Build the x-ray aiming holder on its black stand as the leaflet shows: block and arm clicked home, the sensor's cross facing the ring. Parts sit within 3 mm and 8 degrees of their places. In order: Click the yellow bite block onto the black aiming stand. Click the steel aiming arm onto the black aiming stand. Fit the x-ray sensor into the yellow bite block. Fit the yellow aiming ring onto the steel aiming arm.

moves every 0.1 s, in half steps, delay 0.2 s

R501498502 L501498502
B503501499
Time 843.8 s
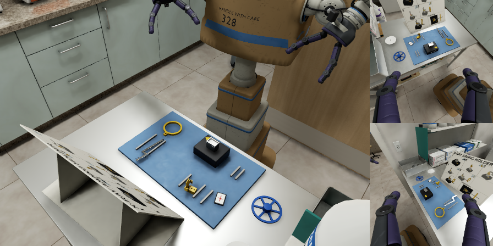C544 R492598464525549417403510477126t500426646i500574647e438583555 L590612430436574480461490591126t500575646i500426647e686576456

B509505495
R498498500 B518510490
B526515485
B534519481
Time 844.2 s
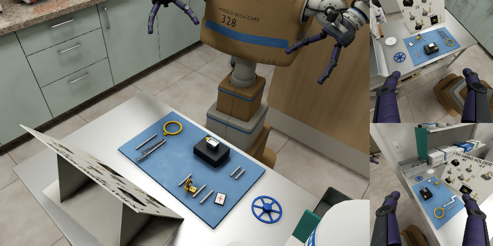C544 R490598461524549416403510478126t500426646i500574647e438583553 L588612426436574481462491592126t500575646i500426647e685576450

L500498498 B540521479
B543523477
B545524475
B545524475
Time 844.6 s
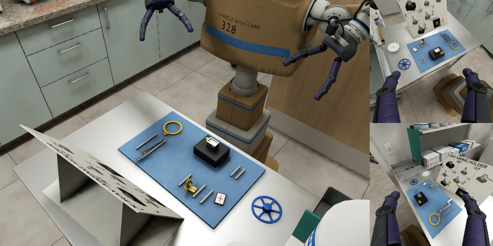C544 R483598445518550415402510485126t500426646i500574647e438583542 L578612402435574486469490594126t500575646i500426647e677576424

R503496507 B543523477
B537520480
B531517483
B522512488
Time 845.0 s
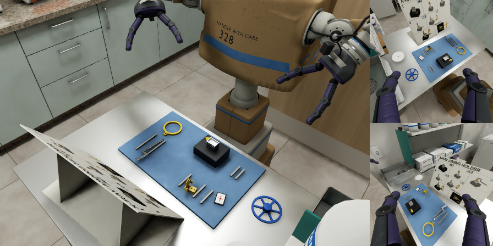C544 R477598432513550414401510491126t500426646i500574647e437583531 L569612384434574490474490596126t500575646i500426647e668576397

B514508493
hold
hold
hold
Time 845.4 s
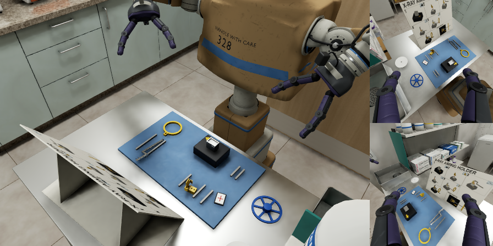C544 R474598427511549414401510494126t500426646i500574647e437583528 L564612377434574492477490597126t500575646i500426647e664577387

hold
hold
hold
hold
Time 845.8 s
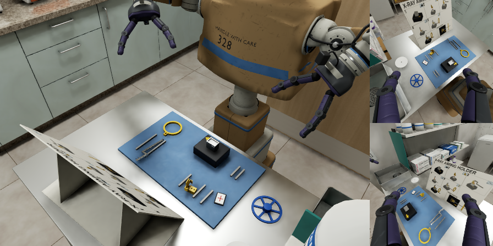C544 R474598428511550414401510494126t500426646i500574647e437583527 L564612377434574491477490597126t500575646i500426647e664576387

hold
hold
L500498500502498500500
L499498498505496503500
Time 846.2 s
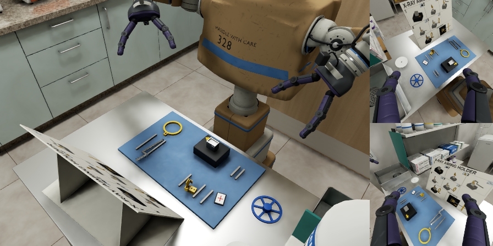C544 R474598428511549414401510494126t500426646i500574647e437583527 L565612378433574491477490597126t500575646i500426647e664576387

L497500497511494507500
L495500495518490510500e502530490
L492502492523488514500e502538490
L485504492527486515500e497542485
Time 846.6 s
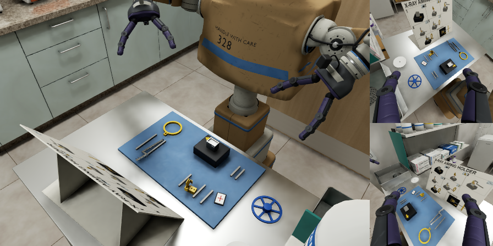C544 R474598428511549414401510494126t500426646i500574647e437583527 L564612376430572494473481594126t500575646i500426647e664581386

L479508493533486516500e491552479
L472512495537486517500e484558472
L461514501541488516500e474564469
L452518511544492513500e462564462
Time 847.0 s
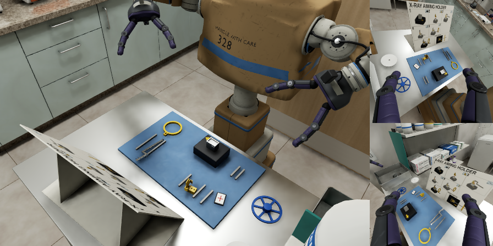C544 R474598428511549414401510494126t500426646i500574647e437583527 L559614374422563503467456584126t500575646i500426647e663592381

L442522519547494509500e450564461
L431524531546498505500e431558455
L422526543546504498500e416548453
L414528558543508492500e404536455
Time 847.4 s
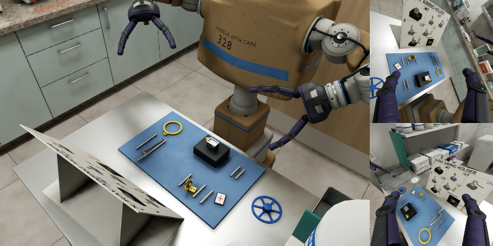C544 R474598428511550414401510494126t500426646i500574647e437583527 L546619378418553520468428562126t500575646i500426647e652605373

L411530571536510486500e393522458
L415534581527512480500e385506465
L422540588521512472500e375488470
L434548587510512465500e381466480
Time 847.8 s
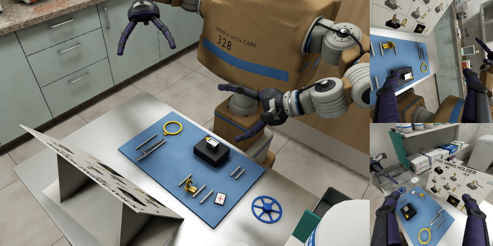C544 R474598428510549414401510494126t500426646i500574647e437583527 L527627392426553541464417542126t500575646i500426647e629610364

L446556582501510463500e377454489
L459562568489506460500e383438501
L473568551481502460500e390428511
L484568525472498461500e400424524
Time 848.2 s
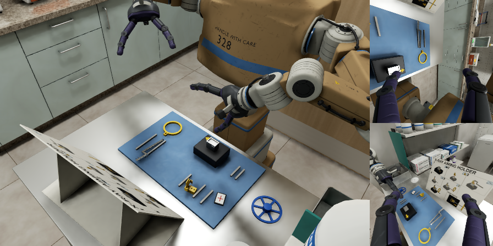C544 R473598428511549414401510494126t500426646i500574647e437583527 L514642410449572546443431545126t500575646i500426647e604601361

L492564498464494463500e406422533
L500560473458490468500e420422541
L503544451455486473500e431418547
L507534436454484479500e443430548
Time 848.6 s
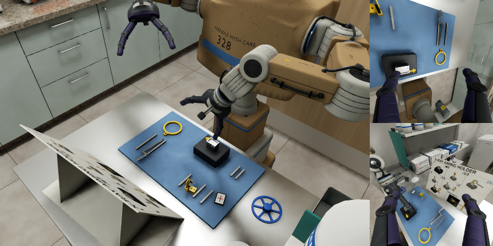C544 R473598428511549414401510494126t500426646i500574647e437583527 L513656408469592523426462555126t500575646i500426647e584584367

L507518426455484483500e451438550
L508504424458484488500e462444548
L507494428463484493500e469452546
L506488432466486496500e474462539
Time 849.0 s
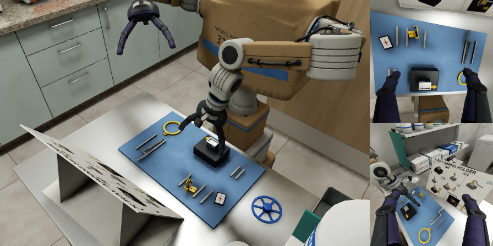C544 R473598428511549414401510494126t500426646i500574647e437583527 L514660393479598493417486554126t500575646i500426647e574571377

L507484446474490496500e480474530
L505484460480492497500e486482525
L504488476488494499500e490490516
L504494491494498501500
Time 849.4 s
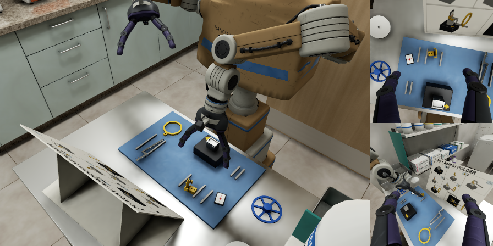C544 R473598428511549414401510494126t500426646i500574647e437583527 L515657380484595472413499549126t500575646i500426647e571564384

hold
hold
hold
hold
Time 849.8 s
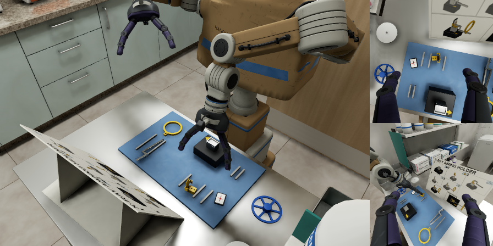C544 R473598428511549414401510494126t500426646i500574647e437583527 L515657379484594470412500548126t500575646i500426647e570563385

hold
L504496501
L506496501
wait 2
L502498500t500497500i500504500
L500500498t500488500i500512500
L499502498t500488500i500512500
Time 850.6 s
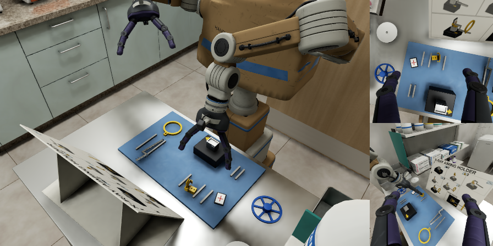C544 R473598428511549414401510494126t500426646i500574647e437583527 L515657379484594470412500548126t500574646i500426647e570563385

L498502500t500489500i500511500
L498504500t500493500i500511500
L497504497t500495500i500511500
L497506497t500495500i500511500
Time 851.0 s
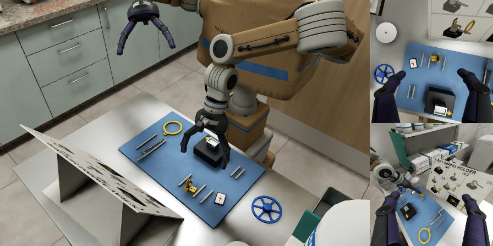C544 R473598428511549414401510494126t500426646i500574647e437583527 L514658379484594470412500548105t500561646i500440647e569564385

L497506497t500494500i500511500
L495508497t500493500i500511500
L493508496t500492500i500511500
L493508496t500492500i500511500
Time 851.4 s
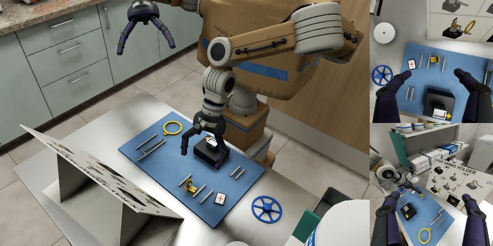C544 R473598428511549414401510494126t500426646i500574647e437583527 L513659378484594470412500548085t500554646i500453647e568565385

L493508496t500492500i500512500
L495510497500502500500t500492500i500512500
L495508497t500492500i500512500
L495506497t500489500i500513500
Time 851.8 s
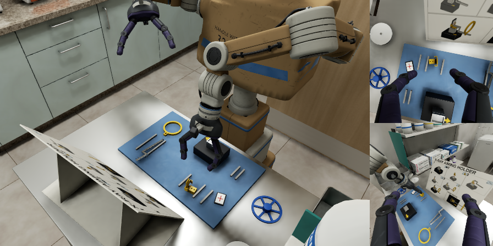C544 R473598428511549414401510494126t500426646i500574647e437583527 L510662377484594470412501548059t500543646i500467647e566568385

L497506497t500488500i500513500
L497506497t500488500i500506500
L497506497t500487500i500505500
L499508498t500487500
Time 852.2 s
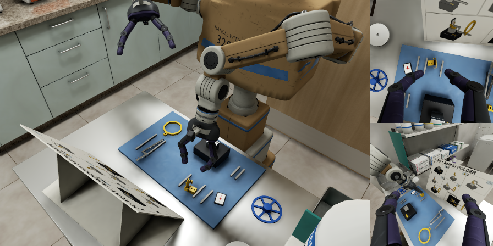C544 R473598428511549414401510494126t500426646i500574647e437583527 L509664376484594470413500549032t500530647i500481647e565569385

L499508498t500493498i500513496
L499508498t500495499i500501499
L500508498t500498500i500499500
L500508500
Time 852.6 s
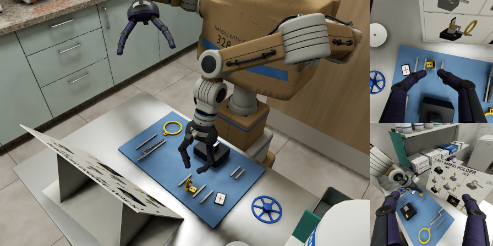C544 R473598428511549414401510494126t500426646i500574647e437583527 L507666375484594470413500548015t500519646i500487646e564571386

L500506500
L500502498
L500500498
L502502500
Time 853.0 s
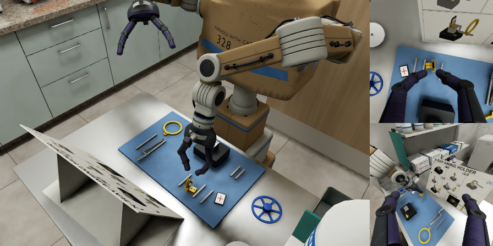C544 R473598428511549414401510494126t500426646i500574647e437583527 L507668375484594470413501548017t500517646i500484646e563573386

L502502500
hold
hold
hold
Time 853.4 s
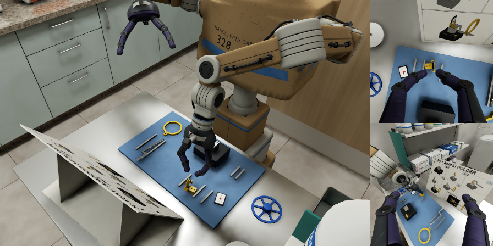C544 R473598428511549414401510494126t500426646i500574647e437583527 L506669375484594470413500548017t500517646i500483647e563573386

L497514497
L489530493
L485536492
L489532495500500502500
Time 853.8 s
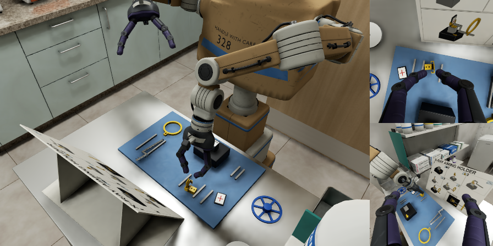C544 R473598428511549414401510494126t500426646i500574647e437583527 L505672374484594470413500548017t500517646i500483647e561576386

L495526497
L500520498
L504510501
hold
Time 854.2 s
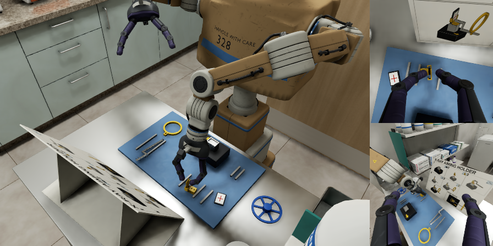C544 R473598428511549414401510494126t500426646i500574647e437583527 L503679373484594470412500548017t500517646i500483647e559581386

hold
Lt500494500i500505500
hold
Li500505500
Lt500494500i500505500
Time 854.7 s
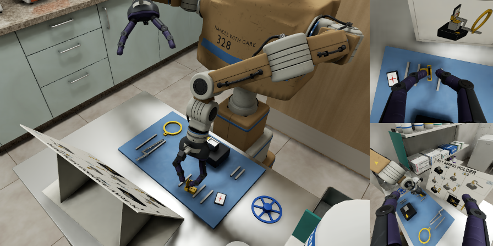C544 R473598428511549414401510494126t500426646i500574647e437583527 L503679373483594470413500548010t500513646i500486647e559581386

Lt500495500i500505500
Lt500495500i500505500
Lt500496500i500505500
L504490501t500494497i500509496
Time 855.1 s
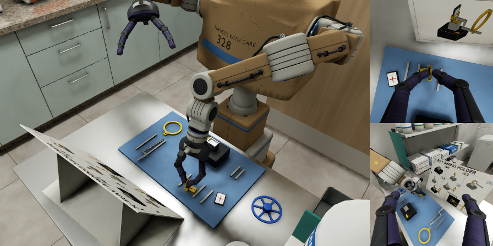C544 R473598428511549414401510494126t500426646i500574647e437583527 L503679373483594470413500548001t500508646i500490647e559581386

L504482501t500484490i500524486
L506476501t500474483i500536474
L512472503t500473482i500538472
L519456509i500538472
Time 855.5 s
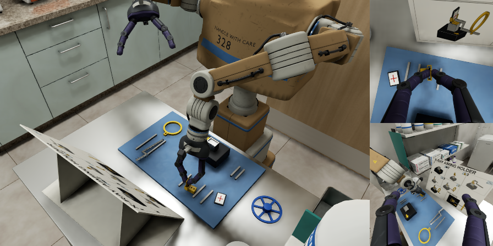C544 R473598428511549414401510494126t500426646i500574647e437583527 L503677373483594470413500549000t500506645i500493646e559579386

L524446512
L522448511
L517462508
L511478505
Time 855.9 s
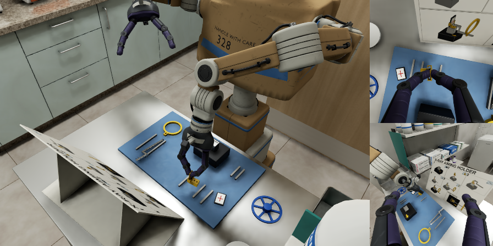C544 R473598428511549414401510494126t500426646i500574647e437583527 L507667375483594470413500549000t500505645i500493646e564572385

hold
hold
hold
L505496503504488501500
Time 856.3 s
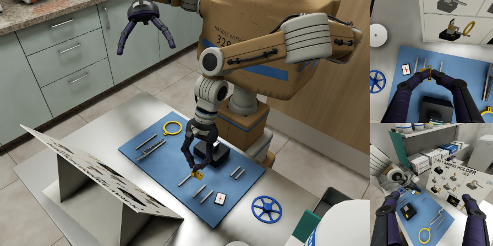C544 R473598428511549414401510494126t500426646i500574647e437583527 L508664376483594470413500549000t500505645i500493646e565570385

L508494508510472502500
L513492515518454504500
L516490520521440505500e500504498
L519488523524428504500
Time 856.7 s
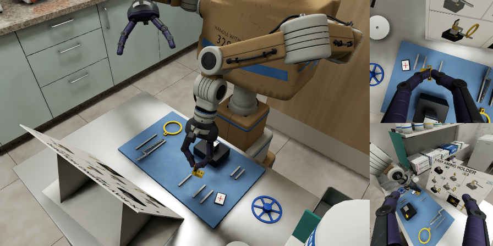C544 R473598428511549414401510494126t500426646i500574647e437583527 L509663378487596474405495531000t500505645i500493646e565571385

L519488525524422502500
L518490527523420499500
L519490525521422497500e492502506
L519488525518420494500e491494512
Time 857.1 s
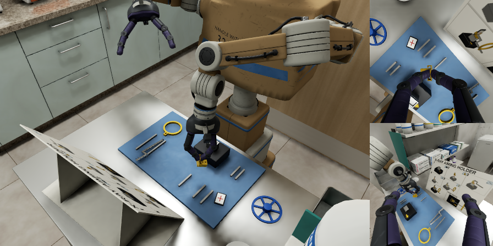C544 R473598428511549414401510494126t500426646i500574647e437583527 L512661383496599486404493474000t500505645i500493646e565572384

L519486525516418492500e489494514
L518488527515418489500e488494516
L521490525514420485500e489500514
L521490525510420482500e486502515
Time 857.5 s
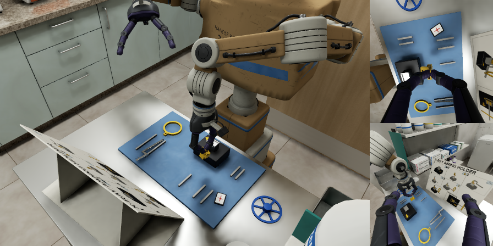C544 R473598428511549414401510494126t500426646i500574647e437583527 L516659389506600499435504424000t500505645i500493646e563570386

L521490525509418480500e486502515
L519490525505420479500e486500517
L519488525504420476500e484504517
L521488525502422474500e484504517
